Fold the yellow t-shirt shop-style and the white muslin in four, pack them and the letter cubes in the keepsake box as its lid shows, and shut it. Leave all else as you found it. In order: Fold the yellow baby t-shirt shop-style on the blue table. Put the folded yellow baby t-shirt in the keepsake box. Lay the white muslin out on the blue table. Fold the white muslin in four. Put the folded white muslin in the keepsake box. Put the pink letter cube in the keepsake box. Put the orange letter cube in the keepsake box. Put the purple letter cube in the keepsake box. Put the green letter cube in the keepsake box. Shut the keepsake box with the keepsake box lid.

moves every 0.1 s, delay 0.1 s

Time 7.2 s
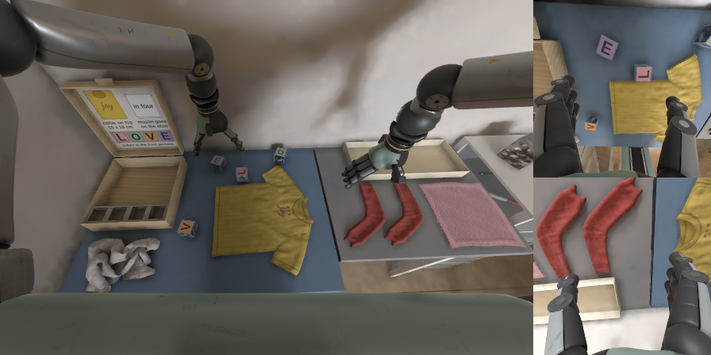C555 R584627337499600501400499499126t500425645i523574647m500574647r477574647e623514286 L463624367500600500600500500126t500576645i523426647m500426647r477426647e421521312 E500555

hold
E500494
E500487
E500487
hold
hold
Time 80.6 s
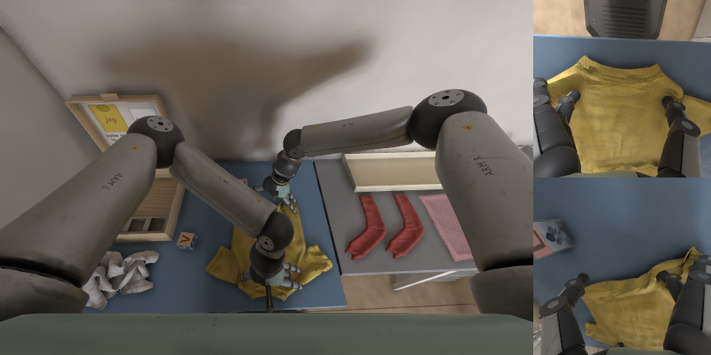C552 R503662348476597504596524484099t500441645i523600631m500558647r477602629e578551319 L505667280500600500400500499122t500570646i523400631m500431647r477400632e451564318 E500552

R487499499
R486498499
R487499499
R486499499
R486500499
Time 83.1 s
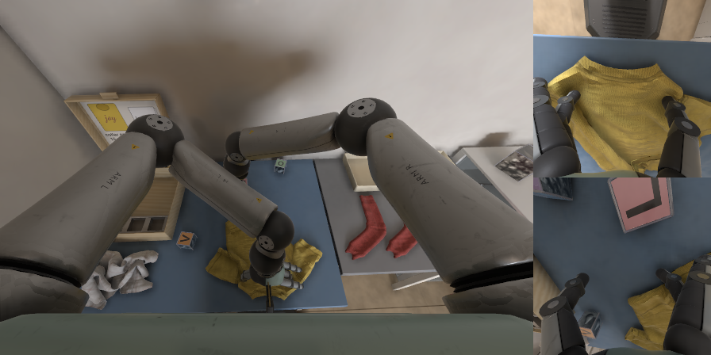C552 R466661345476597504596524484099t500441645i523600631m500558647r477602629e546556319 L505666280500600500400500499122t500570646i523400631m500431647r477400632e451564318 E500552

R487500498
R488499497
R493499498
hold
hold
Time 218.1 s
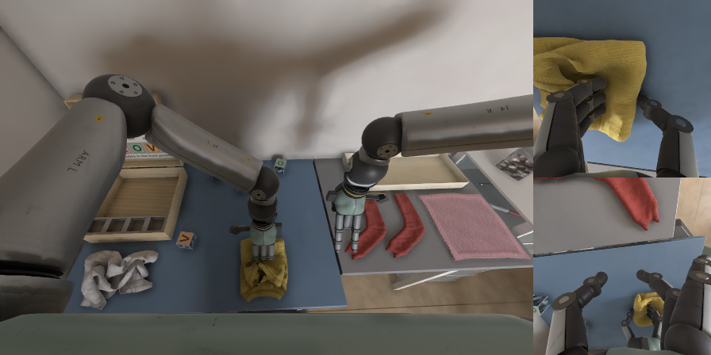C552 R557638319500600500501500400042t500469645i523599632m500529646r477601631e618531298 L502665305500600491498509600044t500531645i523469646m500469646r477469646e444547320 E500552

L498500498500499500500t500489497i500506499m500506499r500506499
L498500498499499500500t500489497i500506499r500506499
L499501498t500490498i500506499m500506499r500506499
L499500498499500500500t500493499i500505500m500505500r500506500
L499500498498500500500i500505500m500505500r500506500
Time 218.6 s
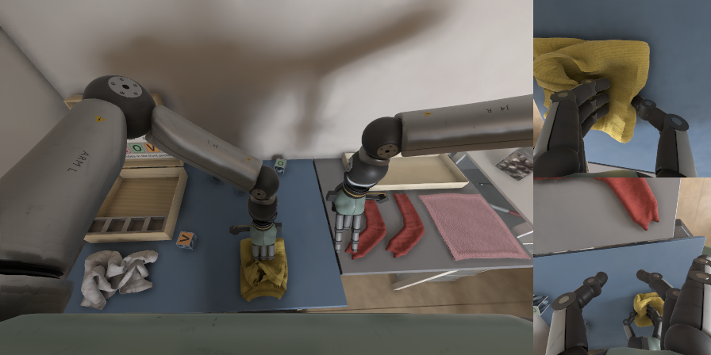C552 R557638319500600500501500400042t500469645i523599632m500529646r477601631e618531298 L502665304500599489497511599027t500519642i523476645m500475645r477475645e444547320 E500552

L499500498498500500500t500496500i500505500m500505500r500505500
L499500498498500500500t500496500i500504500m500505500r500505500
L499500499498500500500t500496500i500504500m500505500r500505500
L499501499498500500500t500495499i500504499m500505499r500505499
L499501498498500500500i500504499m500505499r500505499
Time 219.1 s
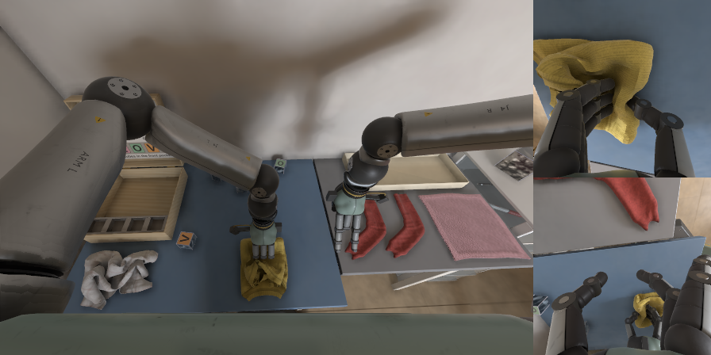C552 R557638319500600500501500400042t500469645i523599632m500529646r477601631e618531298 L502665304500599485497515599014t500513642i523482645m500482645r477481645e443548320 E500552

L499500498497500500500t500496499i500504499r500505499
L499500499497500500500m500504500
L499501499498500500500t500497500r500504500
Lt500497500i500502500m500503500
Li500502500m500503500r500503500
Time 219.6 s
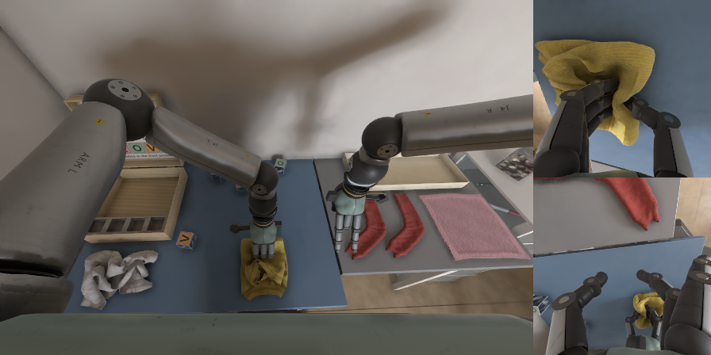C552 R557638319500600500501500400042t500469645i523599632m500529646r477601631e618531298 L502665303500598480497520598007t500509641i523486645m500485645r477485645e443548320 E500552

L499500499500500500500t500497499i500503500m500504499r500504499
Lt500497499
Lt500496499m500504499r500504499
Li500502500
hold
Li500502500m500504499r500503500
Lt500497499
Li500502500r500503500
Lt500496499m500505500
Lm500505499r500504499
hold
Lt500495498i500502499m500506498r500504499
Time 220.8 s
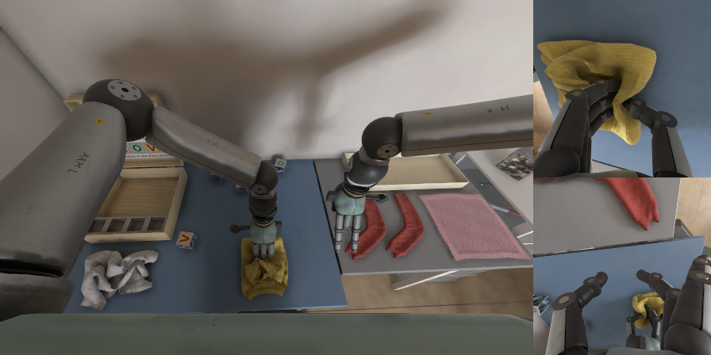C552 R557638319500600500501500400042t500469645i523599632m500529646r477601631e618531298 L502665303500598480497520598003t500507642i523491645m500487646r477489645e443548320 E500552

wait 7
L498495498502500500500
L498490498504500500500
L499488498506500500500
L500487497506500500500i500502500
L500486497505500500500
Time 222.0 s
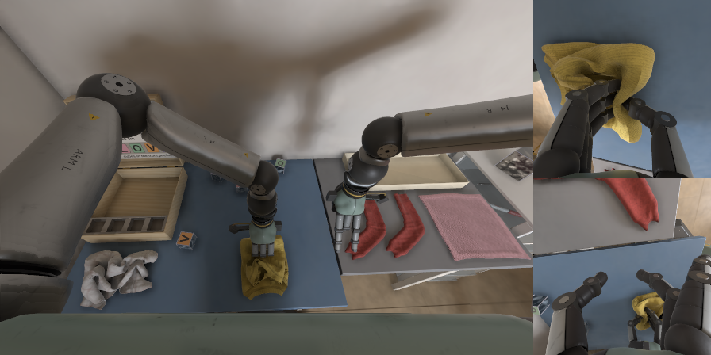C552 R557638319500600500501500400042t500469645i523599632m500529646r477601631e618531298 L502660303500599487497513599002t500507642i523492644m500487646r477491645e442545319 E500552

L499487498504500500500r500502500
L499487498503500501500
L499487498502500501500
L500487498502500500500t500495498
L499487497502500500500
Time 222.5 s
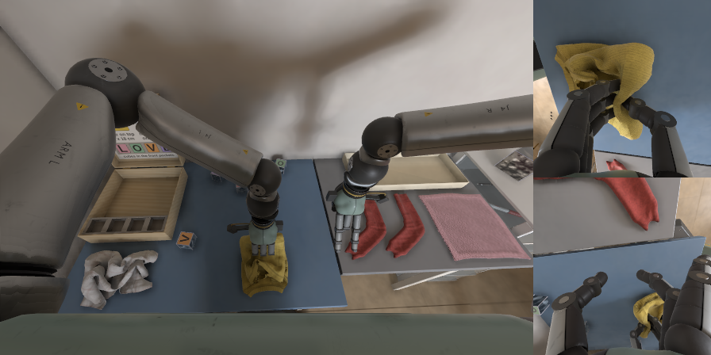C552 R557638319500600500501500400042t500469645i523599632m500529646r477601631e618531298 L502654302499600492497508600002t500507642i523493645m500487646r477492645e442539319 E500552

L499487498502500500500
L499487498502500500500m500506499r500502499
L499487498502500500500
L499487498502500500500t500495498i500501500
L499487498502500500500m500507498e500488498
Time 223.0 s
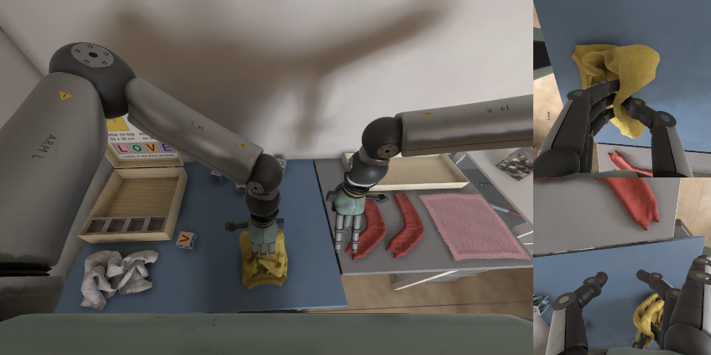C552 R557638319500600500501500400042t500469645i523599632m500529646r477601631e618531298 L501647302499600496497504600002t500507642i523493645m500488646r477492645e442534318 E500552

L500488497502500500500e501488498
L500487497502500500500t500494498i500501500
L499488498502500500500
hold
L499497499i500502499r500502499
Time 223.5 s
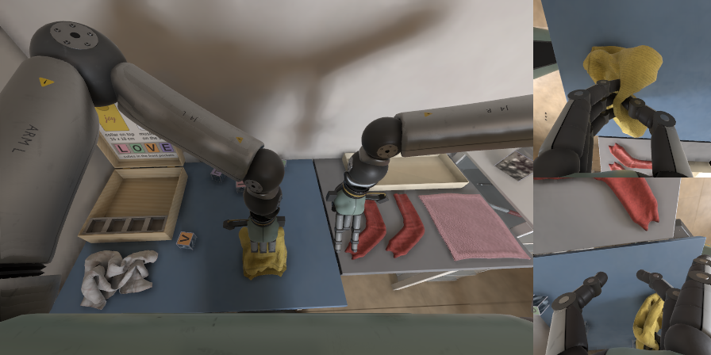C552 R557638319500600500501500400042t500469645i523599632m500529646r477601631e618531298 L502641301499600500497500600001t500506643i523493645m500488647r477492645e442529317 E500552

Lt500494497m500508497
hold
Lr500502500
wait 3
Lr500502499
L499498499
L499489499
L499479500501500499500
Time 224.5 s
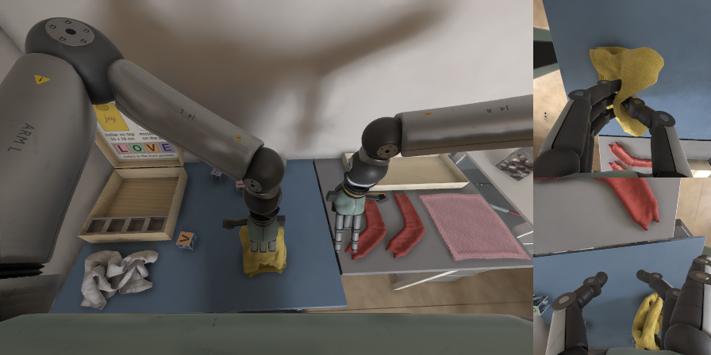C552 R557638319500600500501500400042t500469645i523599632m500529646r477601631e618531298 L502639301499600500497500600001t500506643i523494644m500488647r477493645e442528316 E500552

L498475501
L498475501
L499477502
L499478503
L498480504
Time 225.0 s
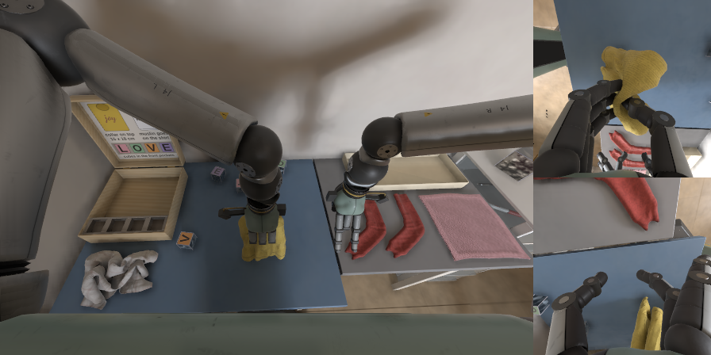C552 R557638319500600500501500400042t500469645i523599632m500529646r477601631e618531298 L501626303500600501497499600001t500506643i523494644m500488647r477493645e437519314 E500552

L497481504e492487494
L496482504e492487494
L495484504e491489494
L492484506501500499500
L489484508
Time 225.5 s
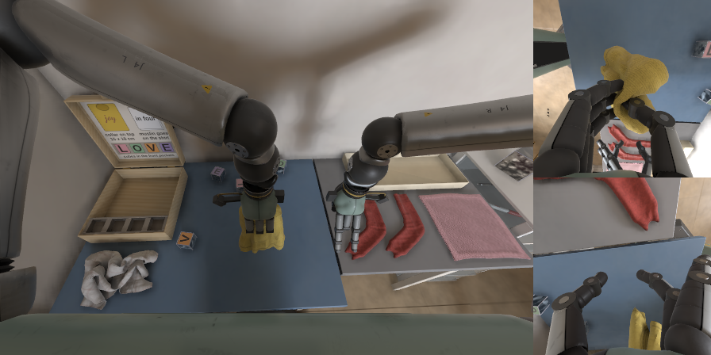C552 R557638319500600500501500400042t500469645i523599632m500529646r477601631e618531298 L499616306501600501497499600001t500506643i523494644m500488647r477493645e432512310 E500552

L485485509501500500500
L482486510
L480488511
L480489511501500500500
L480491511
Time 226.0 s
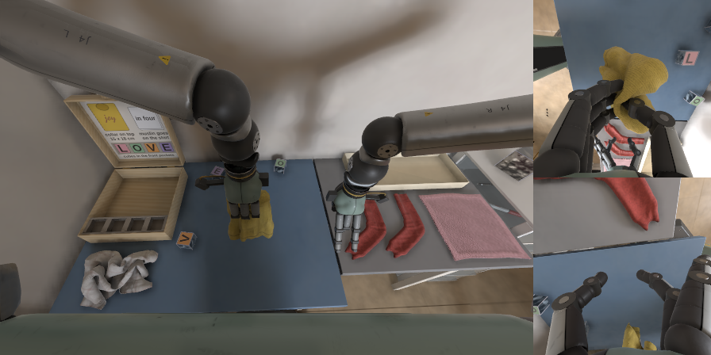C552 R557638319500600500501500400042t500469645i523599632m500529646r477601631e618531298 L489609313501600503497497600001t500506643i523494644m500488647r477493645e421509305 E500552

L481493510501500501500
L482495510
L483496509501500500500
L483497509502500500500e485499494
L482498510e487498493
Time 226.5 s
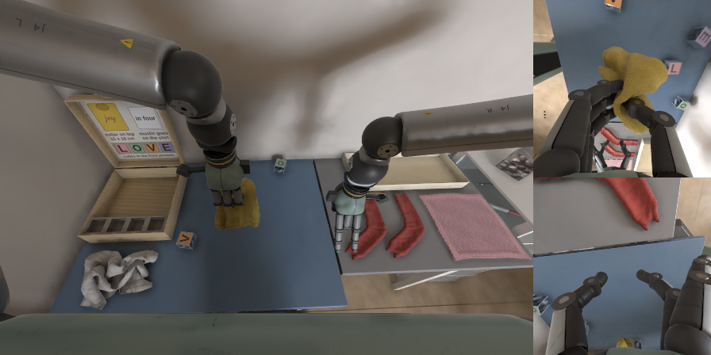C552 R557638319500600500501500400042t500469645i523599632m500529646r477601631e618531298 L480607318500600504497496600001t500506643i523494644m500488647r477493645e412509301 E500552

L482498510501499500500
L482498510501499500500
L482497510
L482498509501500500500
L482498509502500500500
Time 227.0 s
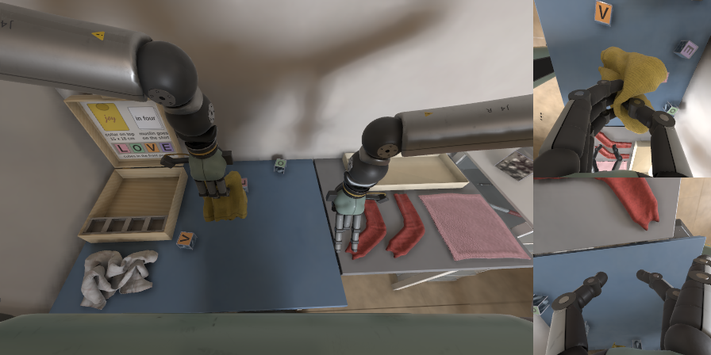C552 R557638319500600500501500400042t500469645i523599632m500529646r477601631e618531298 L470606325500600506496494600001t500506643i523494644m500488647r477493645e404509297 E500552

L482498510
L481498510
L481498510501500500500
L481498510
L481498510501499500500e491501494
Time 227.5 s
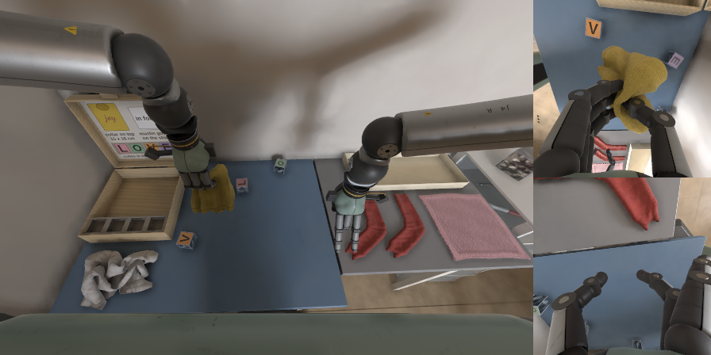C552 R557638319500600500501500400042t500469645i523599632m500529646r477601631e618531298 L459606331501600508496492600001t500506643i523494644m500488647r477493645e397511293 E500552

L481499510e492500494
L480499511502500500500
L480499511
L480498511
L480499510501499501500
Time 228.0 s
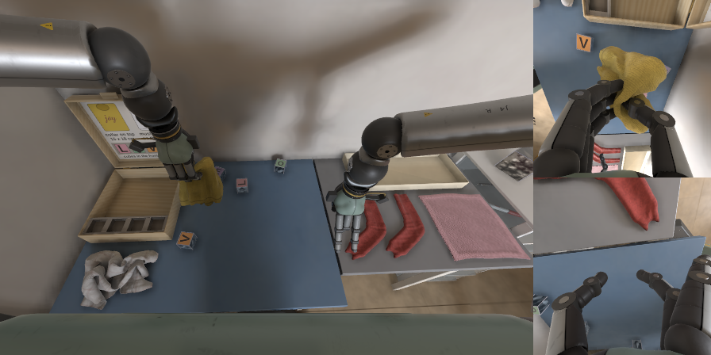C552 R557638319500600500501500400042t500469645i523599632m500529646r477601631e619531298 L450606337501600510496490599001t500506643i523494644m500488647r477493645e391513289 E500552

L481499509
L489499505501500500500
hold
hold
hold
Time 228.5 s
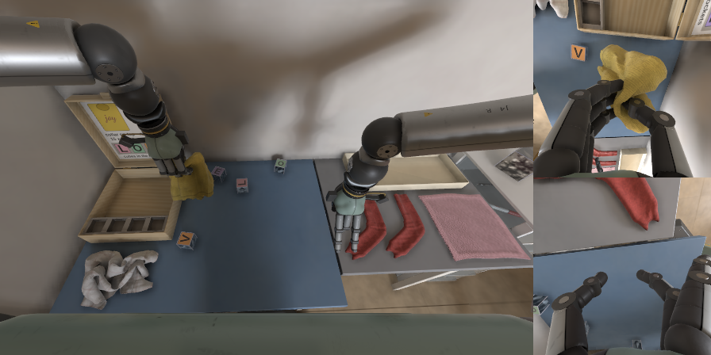C552 R557638319500600500501500400042t500469645i523599632m500529646r477601631e619531298 L444606340500599511495489599001t500506643i523494644m500488647r477493645e389514287 E500552

hold
hold
L501499499
hold
L501499499
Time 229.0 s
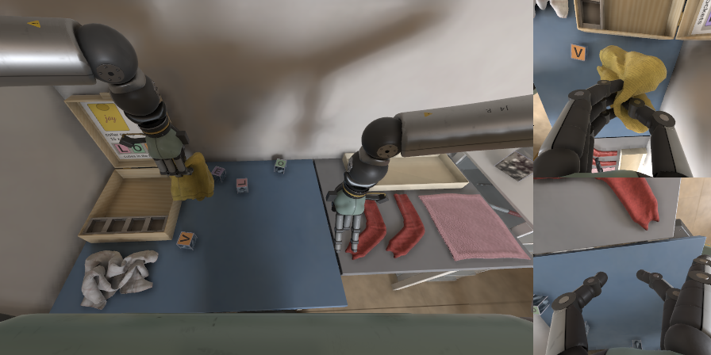C552 R557638319500600500501500400042t500469645i523599632m500529646r477601631e619531298 L445605340500599511495489599001t500506643i523494644m500488647r477493645e389514288 E500552

hold
hold
hold
hold
hold
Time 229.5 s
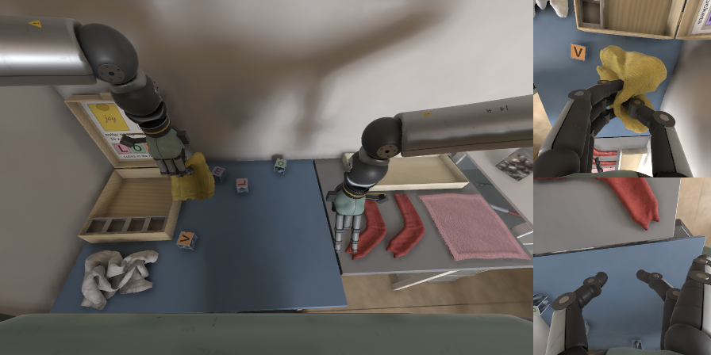C552 R557638319500600500501500400042t500469645i523599632m500529646r477601631e619531298 L445605340500599511495489599001t500506643i523494644m500488647r477493645e389514288 E500552

hold
hold
hold
hold
hold
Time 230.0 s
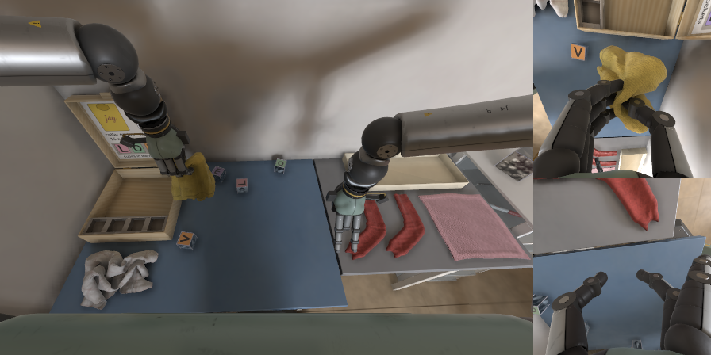C552 R557638319500600500501500400042t500469645i523599632m500529646r477601631e619531298 L445605340500599511495489599001t500506643i523494644m500488647r477493645e389514288 E500552

hold
hold
hold
hold
hold
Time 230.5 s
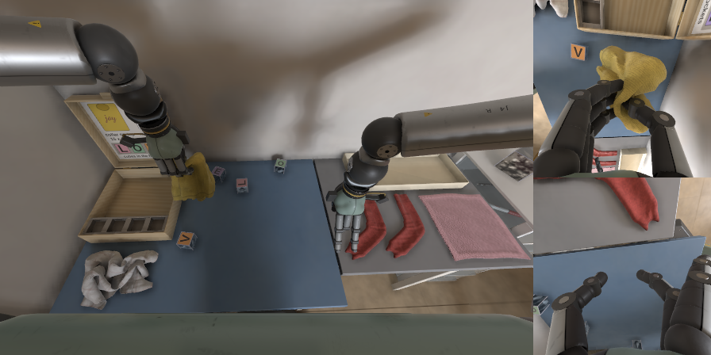C552 R557638319500600500501500400042t500469645i523599632m500529646r477601631e619531298 L445605340500599511495489599001t500506643i523494644m500488647r477493645e389514288 E500552

hold
R500498499
R500496499e500497501 L500500499e502497502
R500492499e500494501 Le502495504
R500489499e499490501 Le501494505
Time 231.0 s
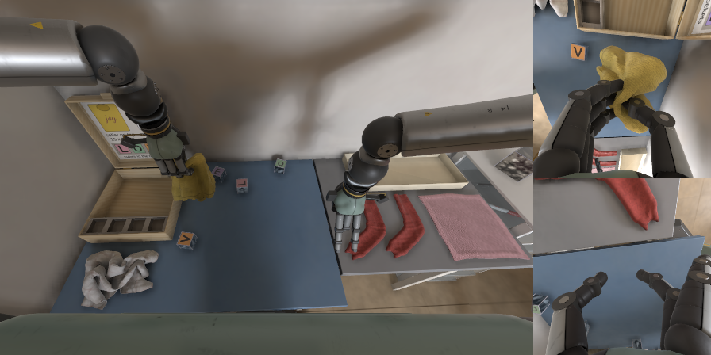C552 R557638319500600500501500400042t500469645i523599632m500529646r477601631e619532298 L445608340500599511495489599001t500506643i523494644m500488647r477493645e389515288 E500552

R500487499e499487501 Le501494505
R500484499e499485501 Le501492506
R500482498e499483501 Le502491507
R500480499e499481501 L500500498e502490507
R500480499e499481501 Le502491507
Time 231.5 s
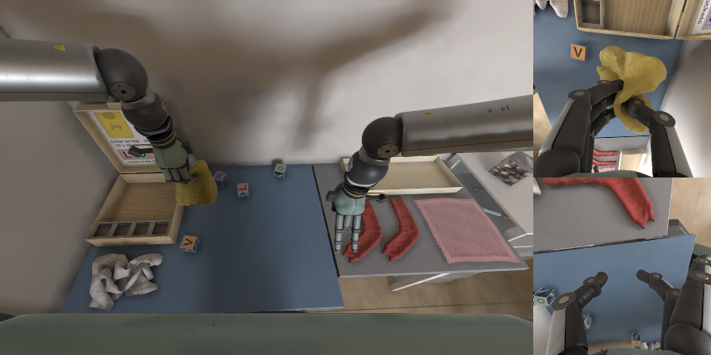C552 R557638319500600500501500400042t500469645i523599632m500529646r477601631e619531298 L445616340500599510495490599001t500506643i523494644m500488647r477493645e389518291 E500552

R500479499e500481501 Le502491507
R500480498e500481501 Le502490507
R500480499e499480501 Le502490507
R500481499e499481501 Le502490507
R500482499e499483501 L500499499e502492506
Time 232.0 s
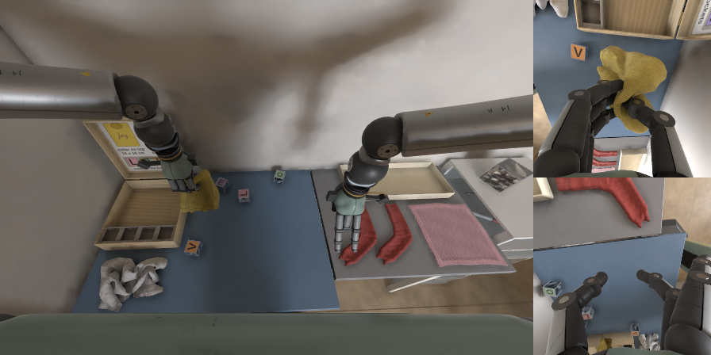C552 R557638319500600500501500400042t500469645i523599632m500529646r477601631e619531298 L445627340500599510495490599001t500506643i523494644m500488647r477493645e390523294 E500552

R500485499e499486501 Le502493505
R500488499e499489501 Le502494504
R500490499e499491501 L500498499e502496504
R500494499e499495501 L500498498e501498503
R500497498
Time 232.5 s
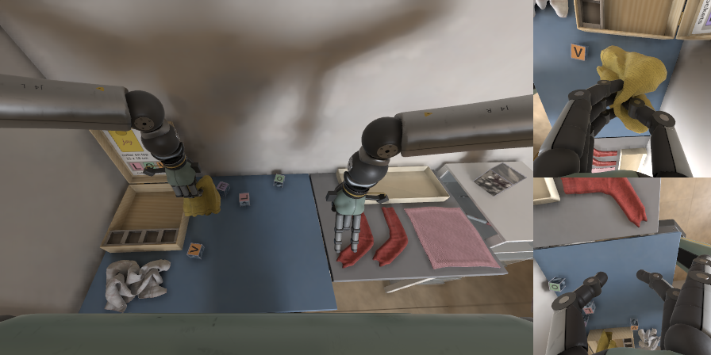C552 R557638319500600500501500400042t500469645i523599632m500529646r477601631e619531298 L445633340500599511495489599001t500506643i523494644m500488647r477493645e390527295 E500552

hold
hold
hold
hold
L490499501e492508496
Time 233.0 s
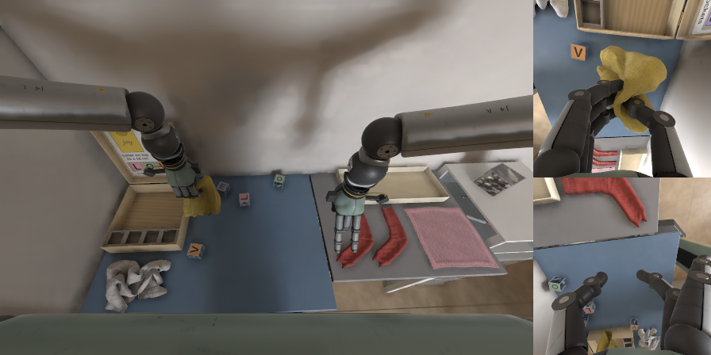C552 R557638318500600500501500400042t500469645i523599632m500529646r477601631e619531298 L445633340500599511495489599001t500506643i523494644m500488647r477493645e390527295 E500552

L481499502501500500500e484512490
R500499499 L477500502
L476499503501500500500
L477499505502500500500
L479499505e490507491
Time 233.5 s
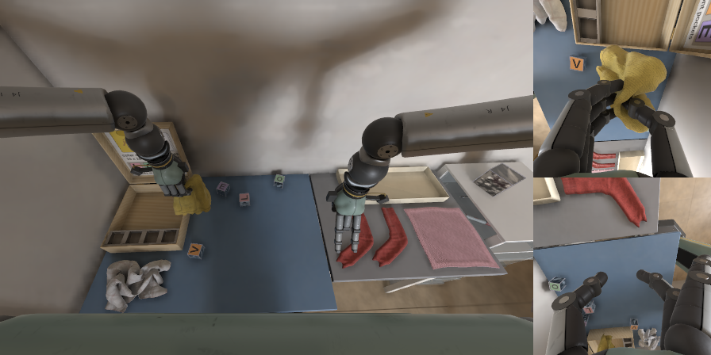C552 R557638319500600500501500400042t500469645i523599632m500529646r477601631e619531298 L432633343501599513495487599001t500506643i523494644m500488647r477493645e382531289 E500552

L480499504501500501500e489511491
L479500505e489511491
L478500505501500500500e492506492
L479499505
L479499506502500500500
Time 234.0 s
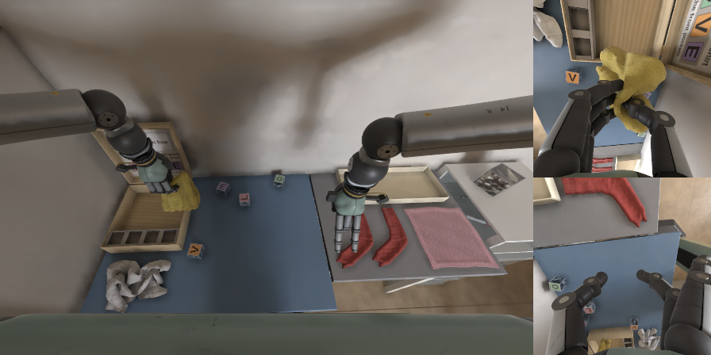C552 R557638319500600500501500400042t500469645i523599632m500529646r477601631e619531298 L421634345500599514496486599001t500506643i523494644m500488647r477493645e377535283 E500552

L480500506
L480500506
L480499506501500501500
L480499507
L481500507501500500500
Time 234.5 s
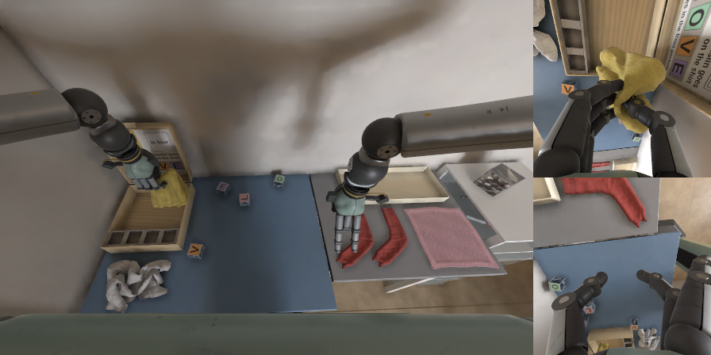C552 R557638319500600500501500400042t500469645i523599632m500529646r477601631e619531298 L409634350500599516496484599001t500506643i523494644m500488647r477493645e374536279 E500552

L481500507502500500500
L480500507e497508497
L480500507502500500500
L479501508502500500500
L478501510503499501500
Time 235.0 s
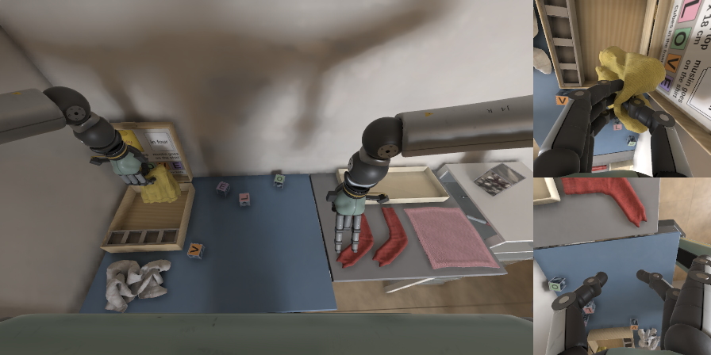C552 R557638319500600500501500400042t500469645i523599632m500529646r477601631e619531298 L397635355500598519496481598001t500506643i523494644m500488647r477493645e371539276 E500552

L477502510503499501500
L477503511503500500500
L479504511503500500500
L482505510503500500500
L487505510503500500500
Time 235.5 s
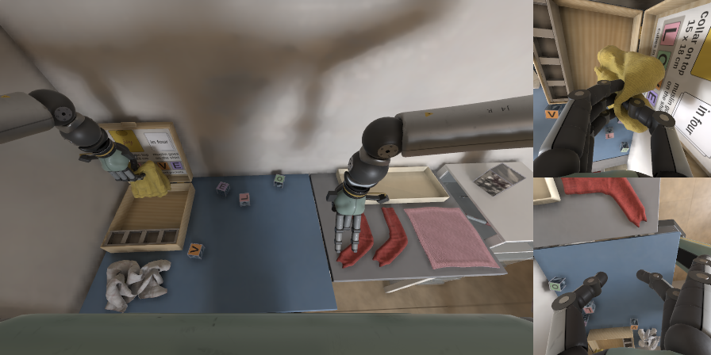C552 R557638319500600500501500400042t500469645i523599632m500529646r477601631e619531298 L386637361500597524495476597001t500506643i523494644m500488647r477493645e371541276 E500552

L492506509503500501500
L497509507503500501500
L499513506503500500500
L501517506503500500500
L501521505503500500500
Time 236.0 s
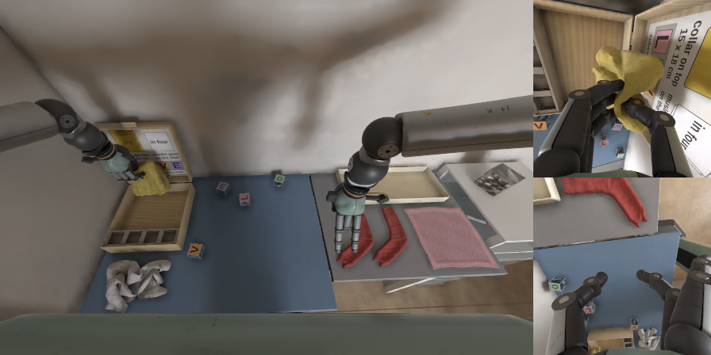C552 R557638319500600500501500400042t500469645i523599632m500529646r477601631e619531298 L384645366499596529496471596001t500506643i523494644m500488647r477493645e372545278 E500552

L501521504503500500500
L501513502
L501503500
L501498499501500500500
hold
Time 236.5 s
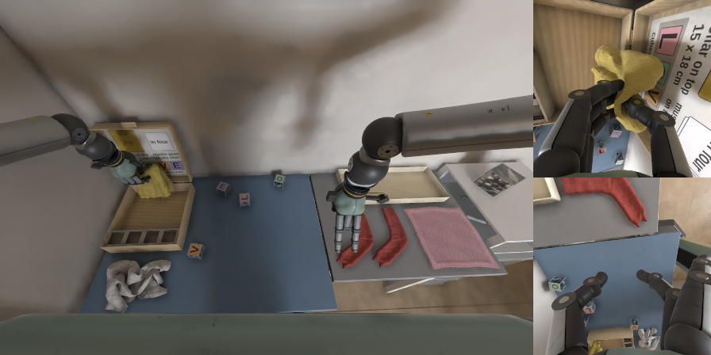C552 R557638318500600500501500400042t500469645i523599632m500529646r477601631e619531298 L383650367500595531495469595001t500506643i523494644m500488647r477493645e372548279 E500552

hold
hold
hold
hold
hold
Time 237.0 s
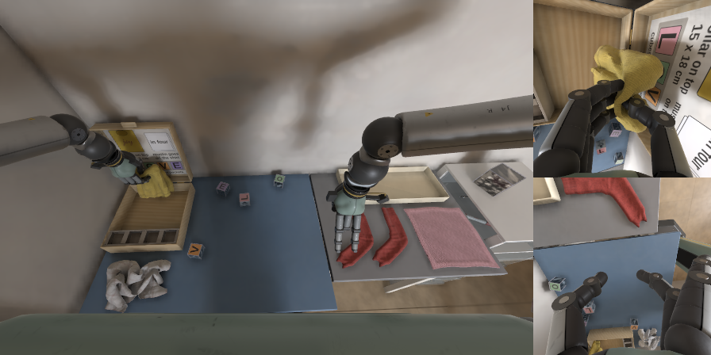C552 R557638318500600500501500400042t500469645i523599632m500529646r477601631e619531298 L383650368500595531495469595001t500506643i523494644m500488647r477493645e372548279 E500552

hold
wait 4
L501505501502500500500
L501510503504500500500
L501512502505500500500
L500511500505500500500
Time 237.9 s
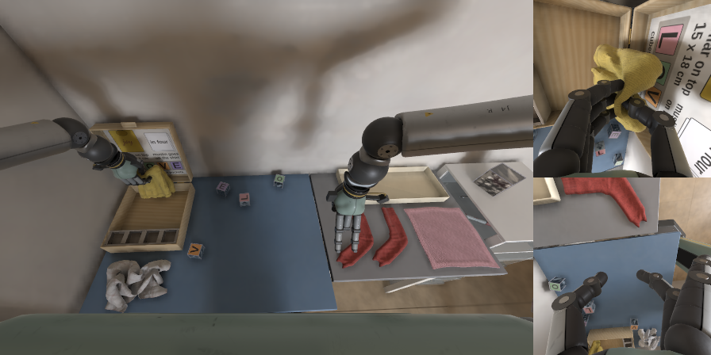C552 R557638318500600500501500400042t500469645i523599632m500529646r477601631e619531298 L384653369500594535495465594001t500506643i523494644m500488647r477494645e372550278 E500552

L500510497505500500500
L501510494505500500500
L502509491504500500500
L501508488504500500500
L502508488504500500500
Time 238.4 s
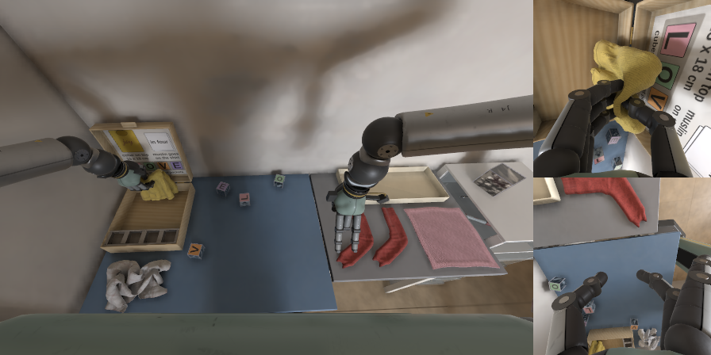C552 R557638318500600500501500400042t500469645i523599632m500529646r477601631e619531298 L384659367500591542495458591001t500506643i523494644m500488647r477494645e369553273 E500552

L501509487504500500500
L501508488
L501507489502500500500
L502507489502500500500
L502507488502500500500
